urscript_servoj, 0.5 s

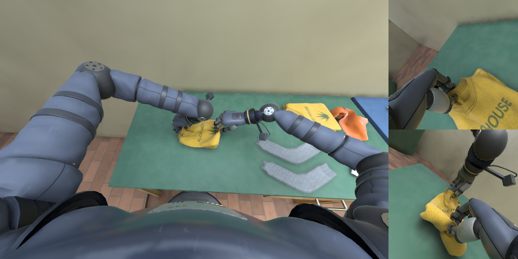R joints 47 53 -68 103 112 -42 -64, 453 -103 878, 4 34 -94, 9 93 35, 0, tips 17 44 122, 21 60 126, 5 56 124, -13 53 122, -28 55 109. L joints 86 12 -112 101 68 -100 157, 464 67 873, -2 -5 -100, -43 -90 5, 0, tips 16 -46 121, 21 -58 125, 4 -54 123, -12 -53 121, -27 -55 109. Torso joints 718. Base. Head 3 58. Camera 119 3 1415, 53 3 -85, 5 -100 0
servoj([0.8189, 0.9330, -1.1949, 1.7990, 1.9599, -0.7407, -1.1100]) # right
rq_move(255) # right
set_thumb([0.017, 0.044, 0.122]) # right
set_index([0.021, 0.060, 0.126]) # right
set_middle([0.005, 0.056, 0.124]) # right
set_ring([-0.013, 0.053, 0.122]) # right
set_little([-0.028, 0.055, 0.109]) # right
servoj([1.5078, 0.2094, -1.9565, 1.7590, 1.1909, -1.7387, 2.7426]) # left
rq_move(255) # left
set_thumb([0.016, -0.046, 0.121]) # left
set_index([0.021, -0.058, 0.125]) # left
set_middle([0.004, -0.054, 0.123]) # left
set_ring([-0.012, -0.053, 0.121]) # left
set_little([-0.027, -0.055, 0.109]) # left
set_torso([0.718])
set_base([0.000, 0.000, 0.0000])
set_head([0.0519, 1.0139])

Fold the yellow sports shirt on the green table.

servoj([0.7567, 0.9257, -1.1770, 1.7472, 1.9971, -0.7589, -1.2220]) # right
set_thumb([0.017, 0.057, 0.116]) # right
set_index([0.020, 0.047, 0.121]) # right
set_middle([0.005, 0.053, 0.123]) # right
servoj([1.4473, 0.1681, -1.9717, 1.7123, 1.1662, -1.7328, 2.7883]) # left
set_thumb([0.017, -0.056, 0.116]) # left
set_index([0.020, -0.048, 0.121]) # left
set_middle([0.004, -0.053, 0.123]) # left
set_base([0.000, 0.000, -0.0003])
set_head([0.0490, 1.0137])
